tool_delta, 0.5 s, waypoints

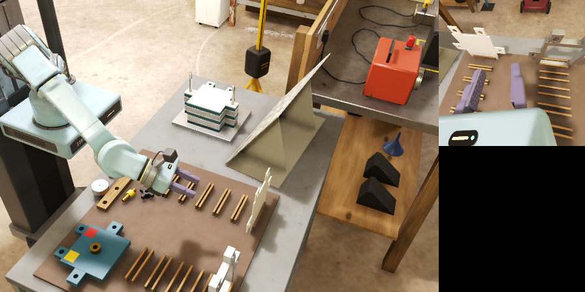R -38 752 679, 90 38 -19, -15 -13 -98, 42. Base. Camera 962, 3 66 75, 100 -4 0

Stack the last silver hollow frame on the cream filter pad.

R465615600476519522500 B500500500
